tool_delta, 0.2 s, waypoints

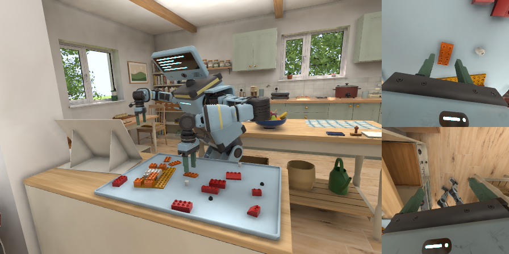R -400 263 1521, 1 100 1, 16 -1 99, 110. L -22 359 831, 0 100 -1, -52 -1 -86, 50. Base. Camera 407, -1 21 98, 100 5 0

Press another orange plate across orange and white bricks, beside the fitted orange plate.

R500500500 L500499507500500500500 B500500500
